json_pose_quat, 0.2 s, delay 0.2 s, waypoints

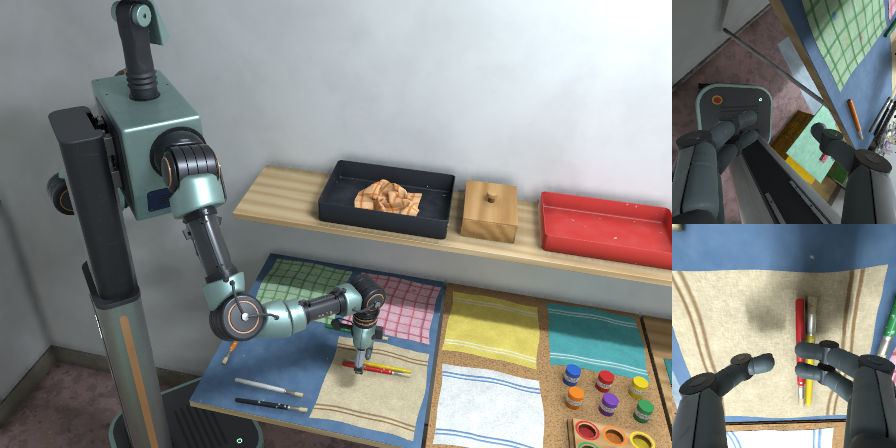R 383 -459 827, 0 0 -100, 67 74 0, 19, tips 0 -18 129, 12 18 130, -12 18 130. L 187 92 834, 14 -54 -83, 1 -84 55, 59, tips 0 39 146, 12 -38 146, -12 -38 146. Base. Camera -216 -1330 1975, 42 71 -56, 87 -49 2
{"right": {"position": [0.383, -0.459, 0.827], "rotation": [0.000, 0.362, 0.932, 0.001], "gripper": 0.019, "thumb": [0.000, -0.018, 0.129], "index": [0.012, 0.018, 0.130], "middle": [-0.012, 0.018, 0.130]}, "left": {"position": [0.187, 0.092, 0.834], "rotation": [0.285, 0.956, 0.026, 0.067], "gripper": 0.059, "thumb": [0.000, 0.039, 0.146], "index": [0.012, -0.038, 0.146], "middle": [-0.012, -0.038, 0.146]}, "base": [0.000, 0.000, 0.000]}

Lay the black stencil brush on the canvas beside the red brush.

{"right": {"position": [0.301, -0.449, 0.827], "rotation": [0.001, 0.362, 0.932, 0.002], "gripper": 0.020, "thumb": [0.000, -0.019, 0.130], "index": [0.012, 0.018, 0.131], "middle": [-0.012, 0.018, 0.131]}, "base": [0.000, 0.000, -0.001]}
